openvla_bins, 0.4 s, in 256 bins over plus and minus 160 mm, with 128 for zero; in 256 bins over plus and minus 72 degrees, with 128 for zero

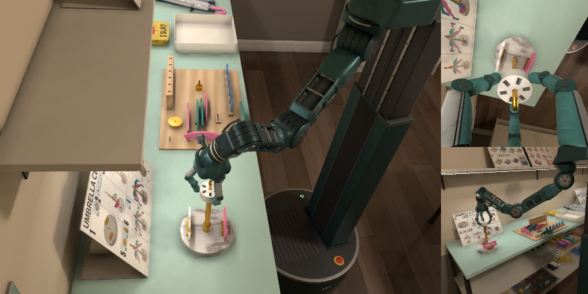R -30 122 1202, -7 68 73, 99 16 -5, 55, tips 0 -35 152, 31 18 152, -31 18 152. Base. Camera 1183, 7 -69 -72

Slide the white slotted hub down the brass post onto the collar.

128 128 128 128 128 128 110 128 123 128 132 130 128 124 130 128 128 128 128
